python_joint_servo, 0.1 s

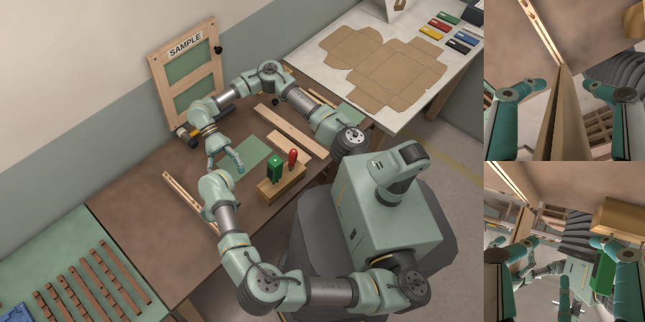R joints 98 64 -107 89 -57 104 -30, 403 -264 158, -37 80 -47, -93 -32 19, 89, tips 0 -53 147, 45 26 147, -45 26 147. L joints 109 0 -96 84 -103 104 -96, 461 -85 171, 0 -1 -100, -82 -58 0, 65, tips 0 41 146, 35 -20 147, -35 -20 146. Torso joints 276. Base. Camera 435 373 1233, -5 -54 -84, -99 15 -3
right.servo_j([1.712, 1.124, -1.876, 1.549, -0.990, 1.818, -0.521])
right.gripper.move(0.089)
right.move_thumb(0.000, -0.053, 0.147)
right.move_index(0.045, 0.026, 0.147)
right.move_middle(-0.045, 0.026, 0.147)
left.servo_j([1.901, 0.008, -1.678, 1.460, -1.802, 1.809, -1.667])
left.gripper.move(0.065)
left.move_thumb(0.000, 0.041, 0.146)
left.move_index(0.035, -0.020, 0.147)
left.move_middle(-0.035, -0.020, 0.146)
torso.move(0.276)
base.move(0.000, 0.000, 0.000)

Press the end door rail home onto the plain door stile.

right.servo_j([1.709, 1.118, -1.877, 1.538, -0.990, 1.822, -0.528])
right.move_index(0.046, 0.027, 0.147)
left.servo_j([1.850, 0.009, -1.692, 1.476, -1.836, 1.782, -1.641])
left.move_index(0.035, -0.021, 0.147)
left.move_middle(-0.035, -0.021, 0.146)
